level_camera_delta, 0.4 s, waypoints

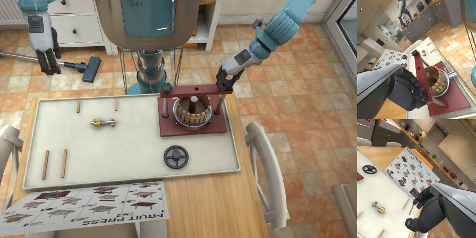R -306 570 482, 0 100 0, 9 0 -100, 39, tips 15 20 124, 22 74 126, 4 73 125. L 202 653 497, 2 100 -2, 91 0 42, 25, tips 17 -26 125, 22 -66 126, 4 -67 126. Base. Camera 860, 6 88 48, 100 -6 0

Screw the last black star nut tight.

R500500499500500500501t500499500i500500500m500500500 L504500497500606500485t499476492i499515496m501509496 B500500500
